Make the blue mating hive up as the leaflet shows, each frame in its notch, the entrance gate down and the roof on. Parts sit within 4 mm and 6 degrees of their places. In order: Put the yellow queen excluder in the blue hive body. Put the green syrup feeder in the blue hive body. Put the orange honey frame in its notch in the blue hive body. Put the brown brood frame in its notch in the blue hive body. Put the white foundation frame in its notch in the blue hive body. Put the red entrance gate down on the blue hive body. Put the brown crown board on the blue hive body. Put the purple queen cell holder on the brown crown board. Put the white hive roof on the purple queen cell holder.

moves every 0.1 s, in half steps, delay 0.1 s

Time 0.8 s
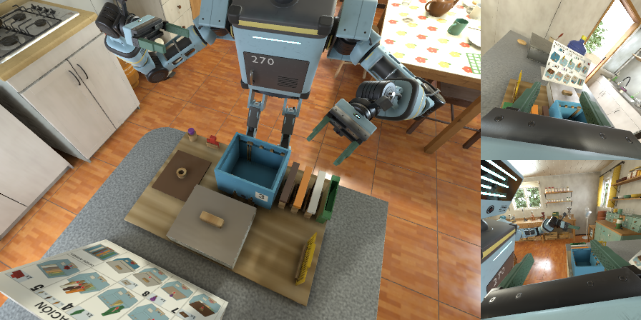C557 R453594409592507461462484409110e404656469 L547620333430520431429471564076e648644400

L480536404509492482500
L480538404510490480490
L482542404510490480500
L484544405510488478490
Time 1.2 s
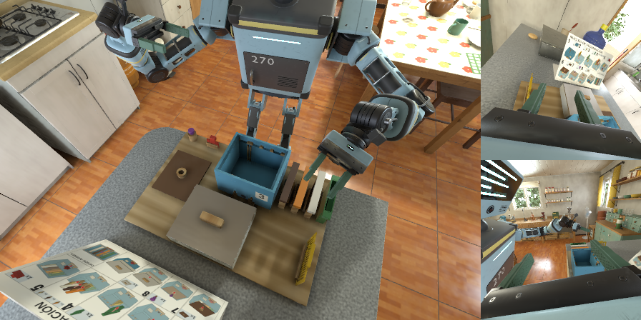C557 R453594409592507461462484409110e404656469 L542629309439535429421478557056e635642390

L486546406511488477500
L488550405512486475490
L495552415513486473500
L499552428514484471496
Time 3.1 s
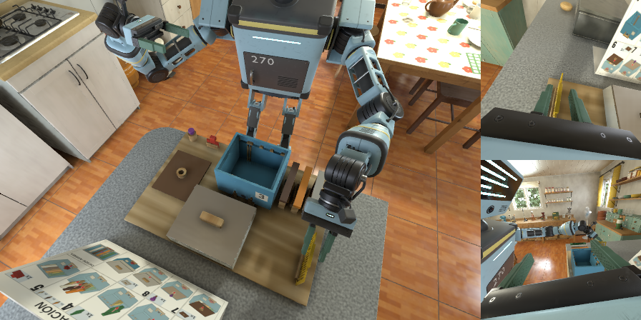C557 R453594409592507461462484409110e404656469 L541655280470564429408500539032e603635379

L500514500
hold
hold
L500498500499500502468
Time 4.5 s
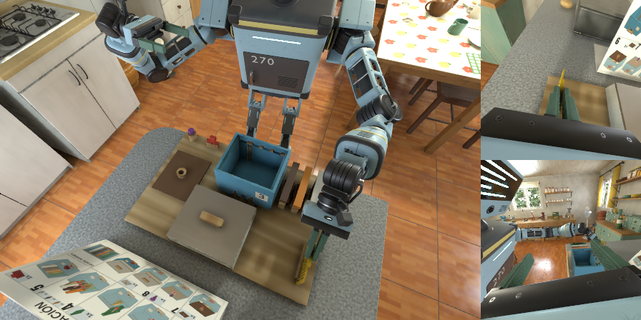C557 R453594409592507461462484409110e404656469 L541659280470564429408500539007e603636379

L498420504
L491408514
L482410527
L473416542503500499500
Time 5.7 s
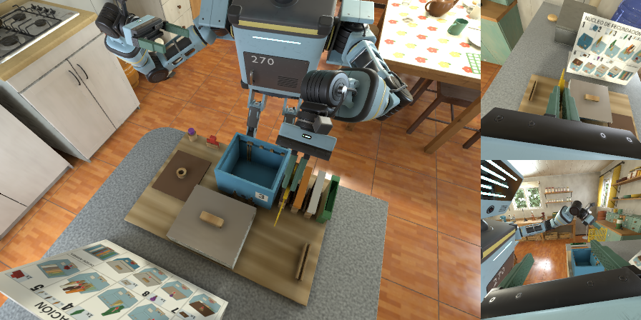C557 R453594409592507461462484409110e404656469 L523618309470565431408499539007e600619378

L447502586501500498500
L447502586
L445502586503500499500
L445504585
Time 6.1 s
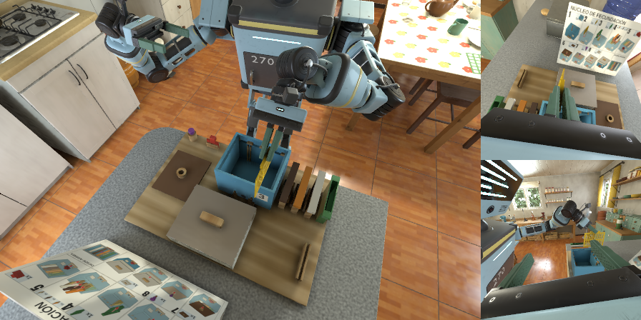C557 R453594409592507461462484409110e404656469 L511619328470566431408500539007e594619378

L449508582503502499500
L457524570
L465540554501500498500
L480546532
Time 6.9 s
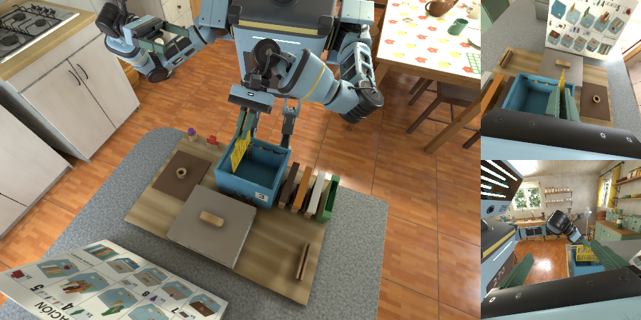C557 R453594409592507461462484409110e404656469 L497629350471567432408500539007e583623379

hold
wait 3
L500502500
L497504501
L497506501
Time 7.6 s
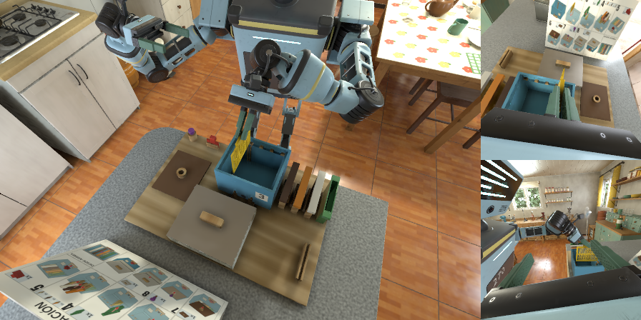C557 R453594409592507461462484409110e404656469 L497629350471567432408500540007e583623379

L498508499502500501500
L499508497
L499506497
L500506500498500499500
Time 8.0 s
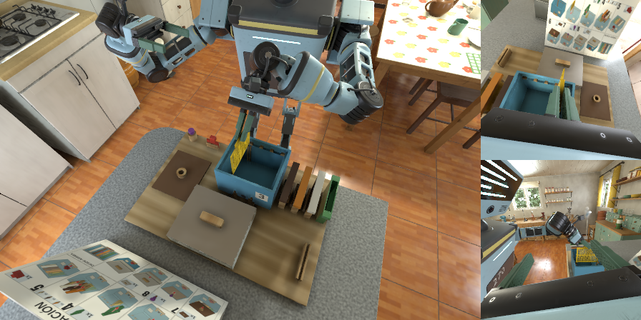C557 R453594409592507461462484409110e404656469 L497631350470568433408499540007e583624379

L501508503497500501500
L501510503497500501500
L501510503497500501500
L501510503497500501500
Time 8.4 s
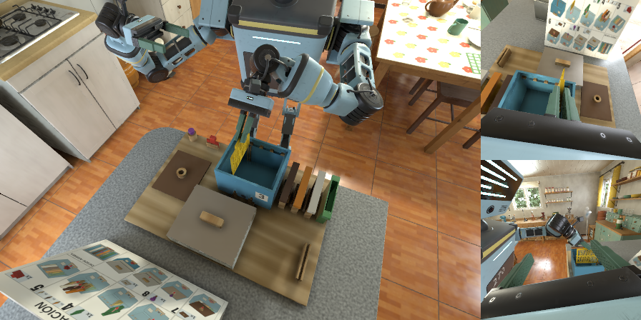C557 R453594409592507461462484409110e404656469 L497632350470567432408500540007e584626379

L503510504497500501500
L503510504497500501500
L502510501
L500508500
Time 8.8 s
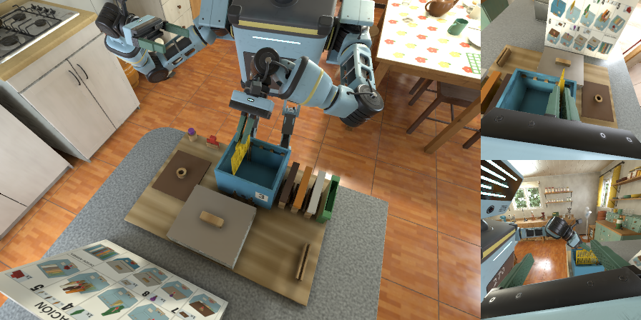C557 R453594409592507461462484409110e404656469 L497635351470565430408500540007e585627379

hold
L498500499
hold
hold
L500514500
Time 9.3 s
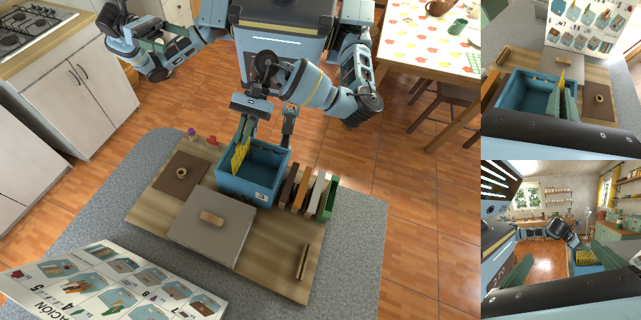C557 R453594409592507461462484409110e404656469 L497636351470565430408500540007e585628379

L500530500
L500546500
L500556500
L500558500
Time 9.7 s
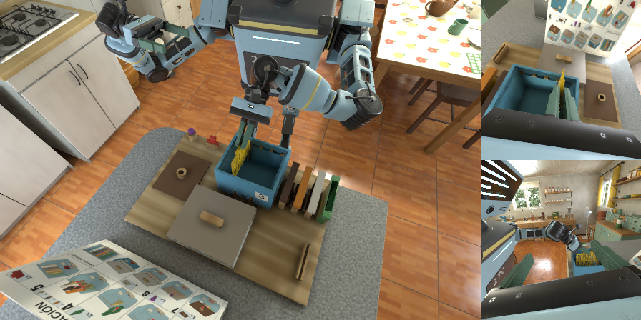C557 R453594409592507461462484409110e404656469 L497641351470565430408500540007e586631379

L502554501497500501500
L502542501
L500530500500500500500
L498520499
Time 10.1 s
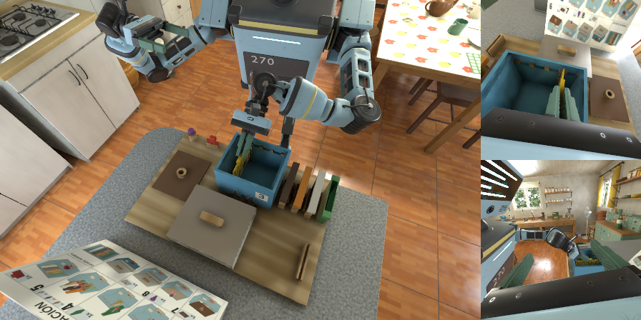C557 R453594409592507461462484409110e404656469 L497653351469564429408500540007e588638380

L500518500
L500512500
hold
hold
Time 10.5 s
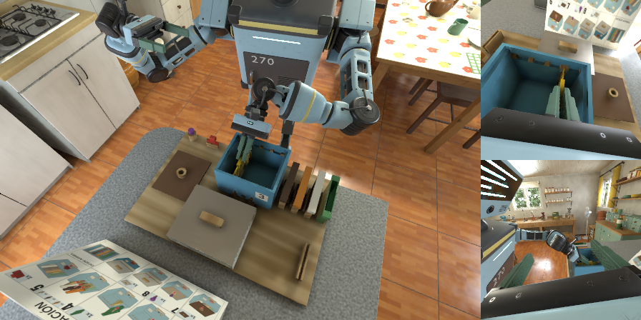C557 R453594409592507461462484409110e404656469 L497657351469564429408500540007e588640380

L500500500500500500515
hold
hold
hold
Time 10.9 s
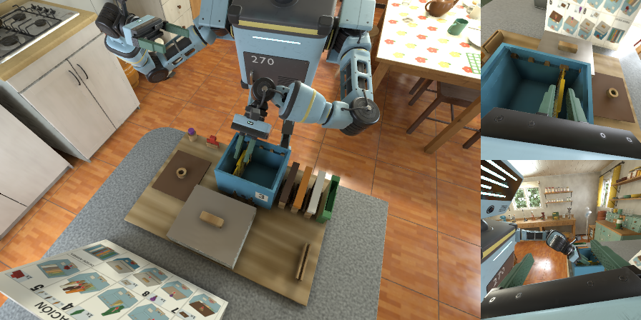C557 R453594409592507461462484409110e404656469 L497657351469564429408500540022e588640380

L500490500
L500476500
L500452500
L500428500
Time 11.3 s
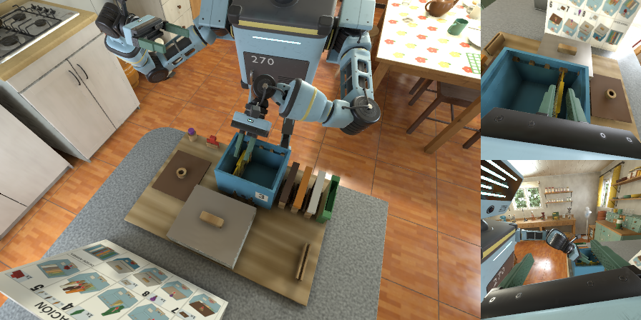C557 R453594409592507461462484409110e404656469 L497653351469564429408500540022e588638380

L516424494503500499500
L546442487
L572470480503500499497
L586500473503500499497
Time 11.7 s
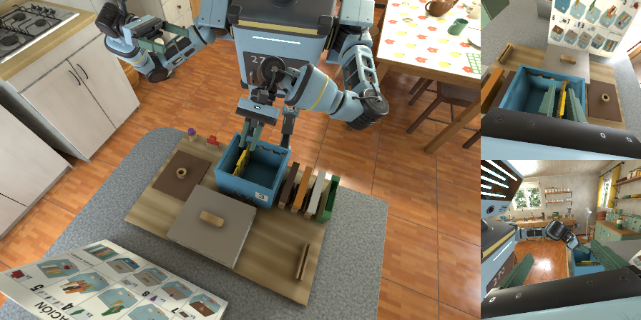C557 R453594409592507461462484409110e404656469 L504639349470565430408500540022e590631378

L592520471504500497500
L594526472505500498500
L593526474
L593526474504498497500
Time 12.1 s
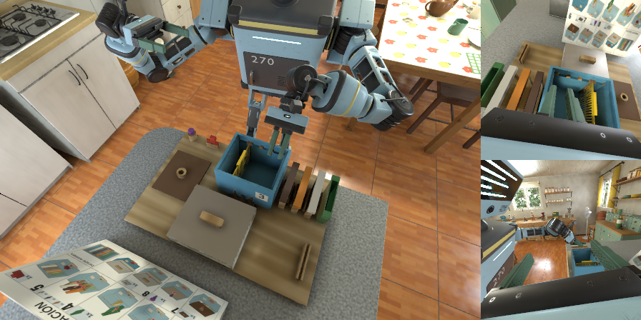C557 R453594409592507461462484409110e404656469 L524643343470567432408500540019e609633380

L594528472504498497497
L592526471504500500500
L594526472505500498500
L593526474
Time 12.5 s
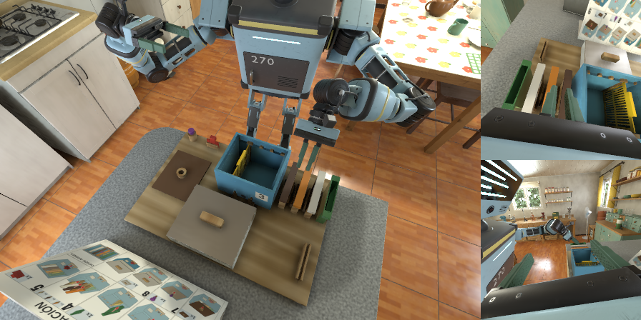C557 R453594409592507461462484409110e404656469 L544649337471570434408499539016e629636386

L591526473503500499500
L586524475503500499500
L573520478504500497500
L554516484
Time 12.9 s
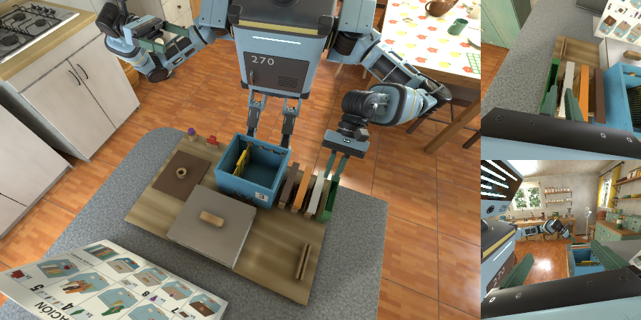C557 R453594409592507461462484409110e404656469 L564654331473571436408500539016e646636395

L531508491
L512504497502498501500
hold
L500500500
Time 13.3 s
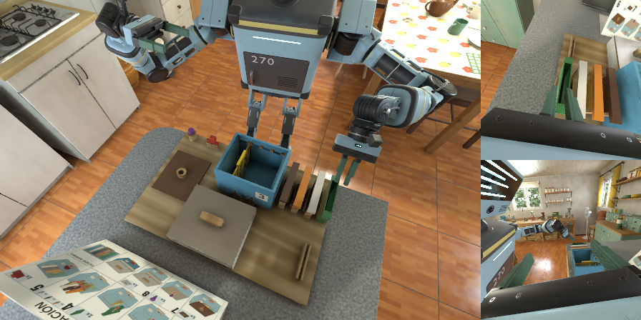C557 R453594409592507461462484409110e404656469 L570656330473572436408500539016e651635399

hold
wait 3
L501514503
L502528505498500499500
L503532504
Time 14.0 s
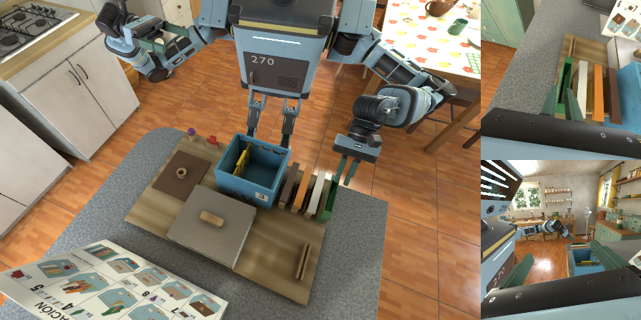C557 R453594409592507461462484409110e404656469 L570657330473572436408500539016e651636400

L500524500
L499516502
hold
L500500500
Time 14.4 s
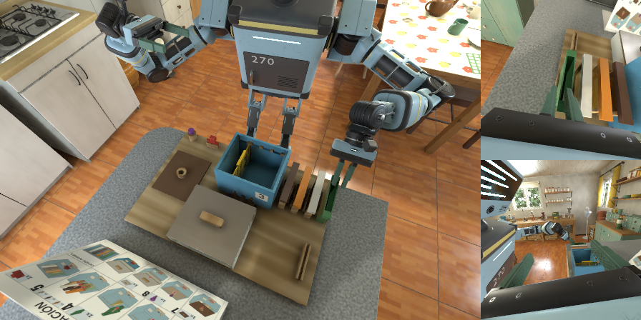C557 R453594409592507461462484409110e404656469 L570662331473572436408500539016e652638401

L500500500500500500484
hold
L500500500
hold
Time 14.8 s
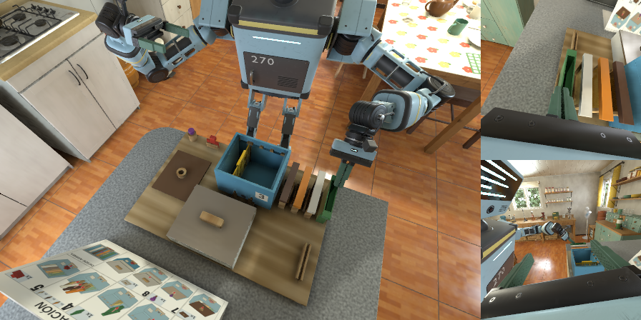C557 R453594409592507461462484409110e404656469 L570662331473572436408500539002e652638401

hold
hold
L500482500
L500462500
L498436499
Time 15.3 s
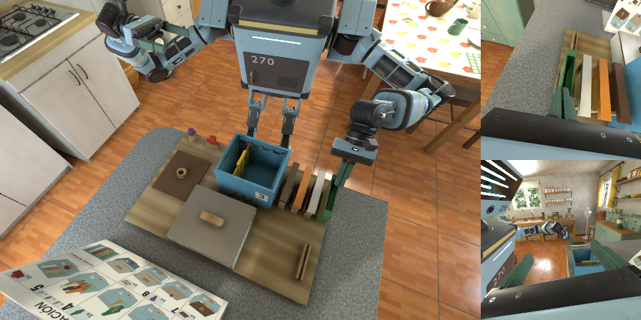C557 R453594409592507461462484409110e404656469 L570661331473572436408500539002e652637401

L497418501
L488406505
L477408511
L455420520
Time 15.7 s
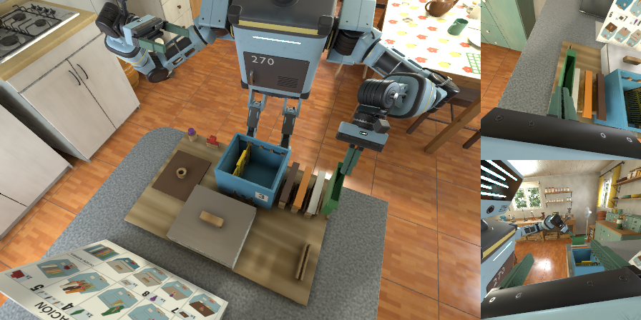C557 R453594409592507461462484409110e404656469 L569644331473572436408500539002e649632397

L432438529
L418450536
L415454537
L415458538
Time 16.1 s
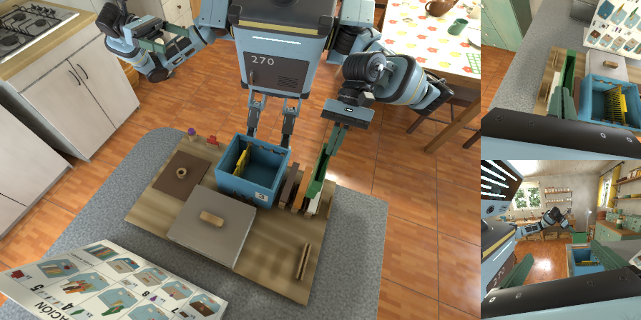C557 R453594409592507461462484409110e404656469 L553628338473572436408500538002e637626388

L415462538500502500500
L412472539
L409482540
L408492542
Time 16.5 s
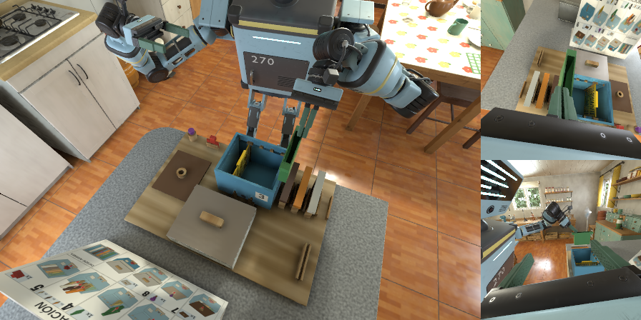C557 R453594409592507461462484409110e404656469 L534621346473572436408500539002e618620381

L409498540e425462490
L409508540e428462496
L411512541
L414514540
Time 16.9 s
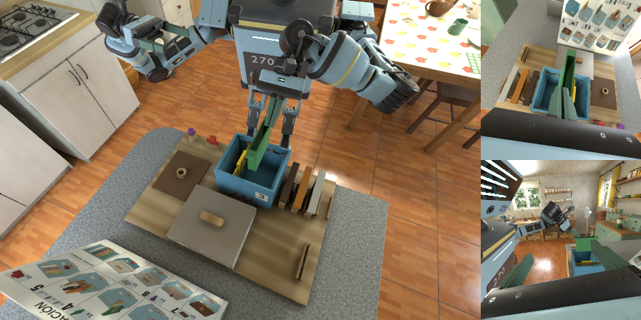C557 R453594409592507461462484409110e404656469 L514622355473572436408500539002e601613378

L420518537
L444520524
L472524513
L491518505
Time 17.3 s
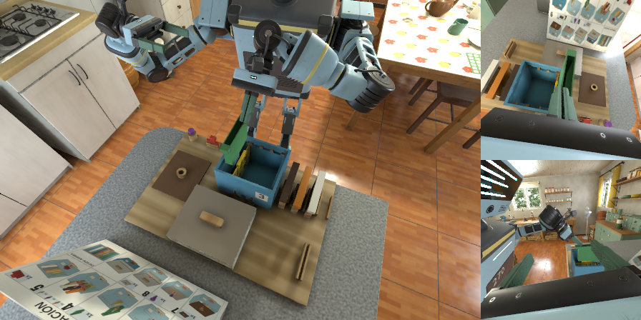C557 R453594409592507461462484409110e404656469 L499626362473572436408500539002e585612379

hold
hold
hold
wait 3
L499512497
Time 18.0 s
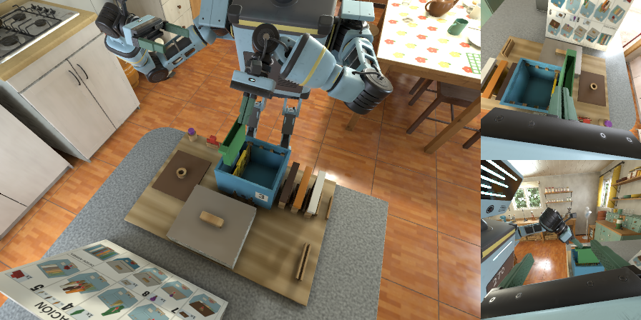C557 R453594409592507461462484409110e404656469 L499627362473572436408500539002e584614379

L495526496
L497542496503500499500
L498554499505500498500
L500560500505500498500
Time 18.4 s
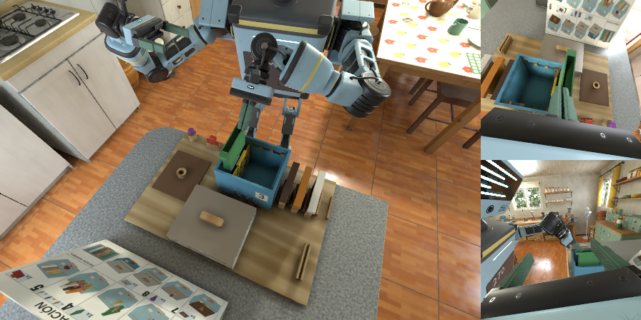C557 R453594409592507461462484409110e404656469 L498634362473573437408500539002e584617379

L502558501
L501546503503500499500
L499532502
L500516500503500499500
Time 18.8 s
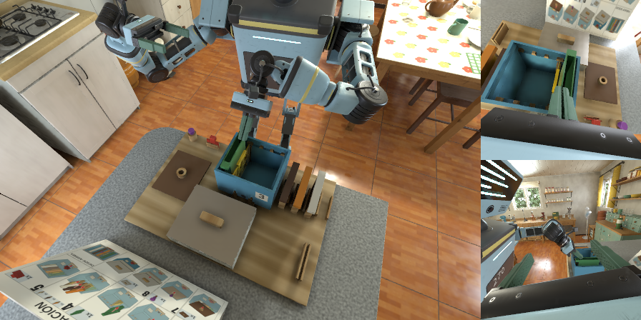C557 R453594409592507461462484409110e404656469 L499646362474575439408500539002e585623379

hold
L500500500
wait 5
L502500501499502502500
L502504501
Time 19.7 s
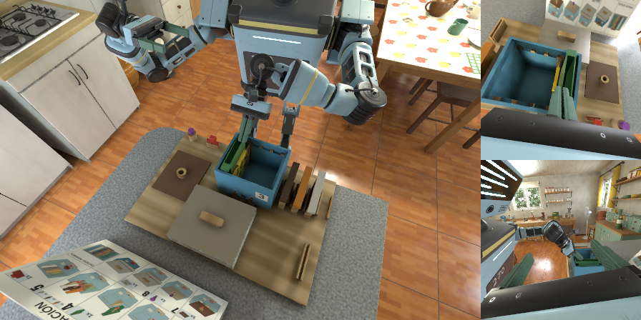C557 R453594409592507461462484409110e404656469 L498647362474576440408500539002e585625379

L500508500
L498510499
L499508497
L499508497498500499500
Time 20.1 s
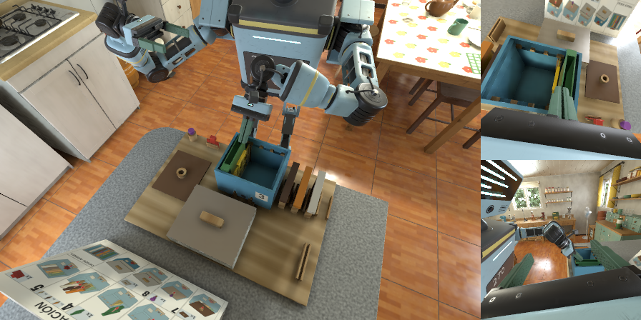C557 R453594409592507461462484409110e404656469 L498649362473575440408499540002e586626379

L501510498497500501500
L500512500496500503500
L500510500495500502500
L500510500
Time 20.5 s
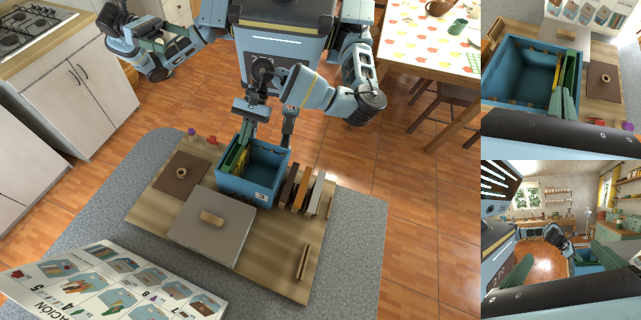C557 R453594409592507461462484409110e404656469 L498651362473574439408499540002e587627379

L500510500496500503500
L500512500496500503500
L500510500
L498510499
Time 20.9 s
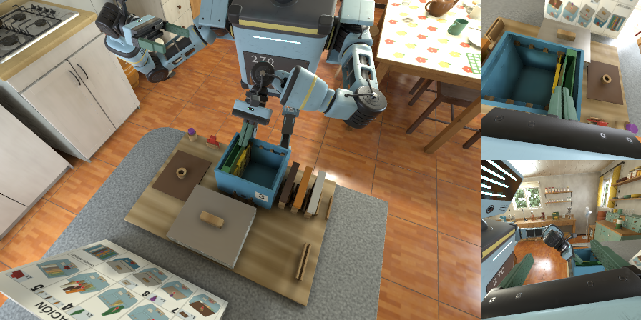C557 R453594409592507461462484409110e404656469 L499653362472572436408499540002e587628379

L498510499
L498510499
L500508500
L500508500
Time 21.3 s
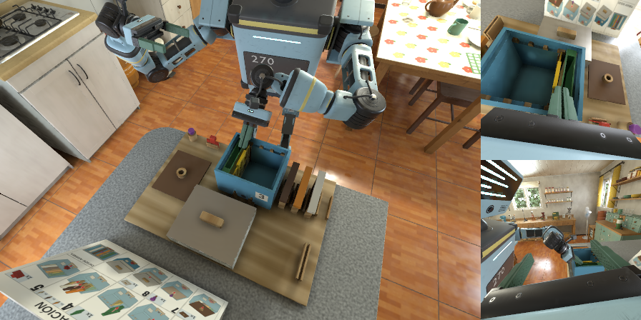C557 R453594409592507461462484409110e404656469 L498655362472572436408499540002e587630379

hold
L500500500
hold
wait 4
L500500500500500500510
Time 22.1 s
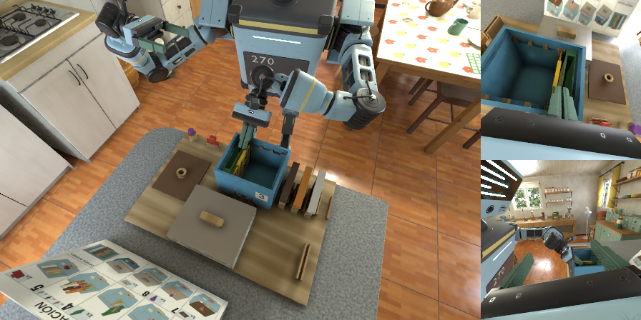C557 R453594409592507461462484409110e404656469 L498656362472572436408499540002e588630379

L498500499500500500506
hold
L497488501
L499470502
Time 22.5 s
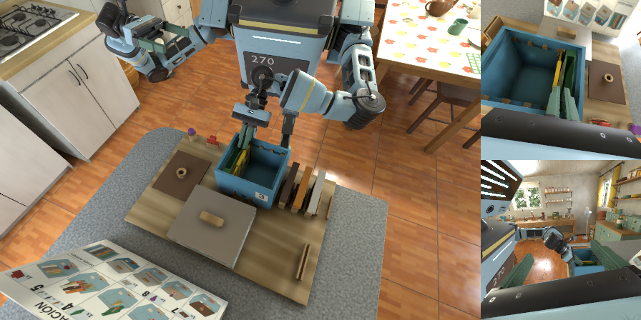C557 R453594409592507461462484409110e404656469 L498656362472572436408499540006e587630379

L504446500
L511426496500500500506
L535438484501500498500
L566470470503500499505
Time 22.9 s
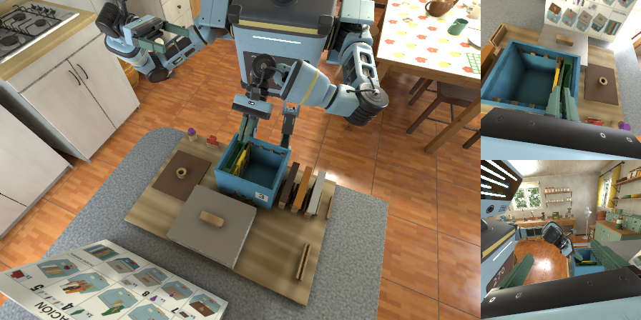C557 R453594409592507461462484409110e404656469 L499645362472572436408499540012e587624378

L587498462503498499500
L593512461503498499505
L593520461
L593520461501500498505
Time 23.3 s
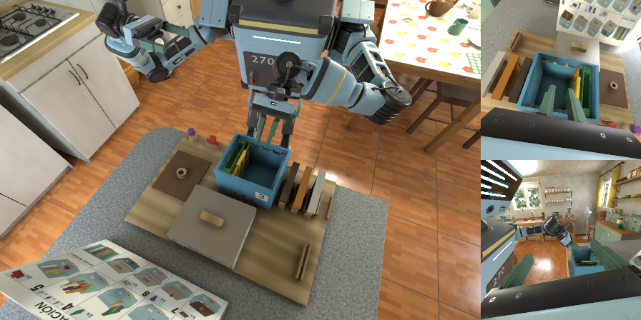C557 R453594409592507461462484409110e404656469 L516642354473573437408500539022e604624378

L592520462
L590520461503500499505
L587524462
L579526465
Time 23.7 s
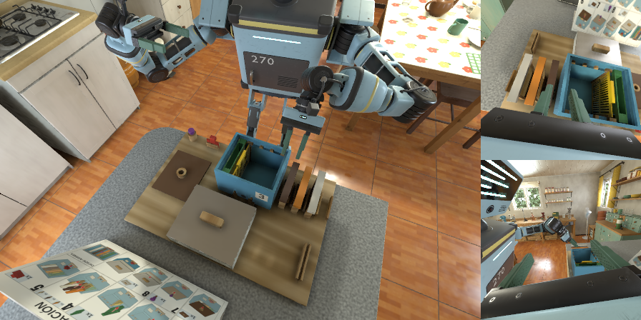C557 R453594409592507461462484409110e404656469 L536647346473574438408500540032e625627383

L556532476501498498500
L526536488
L506528496
L500512500
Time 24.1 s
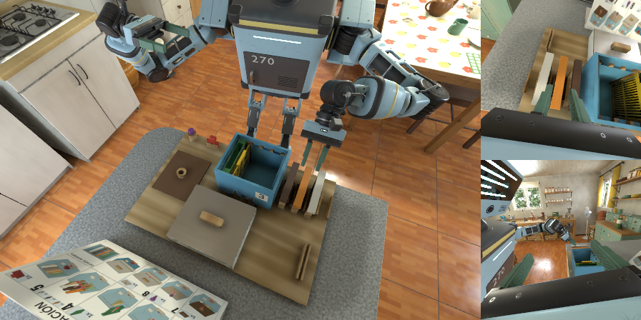C557 R453594409592507461462484409110e404656469 L549653340474575439408500539032e636630388

hold
hold
hold
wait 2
L502516501
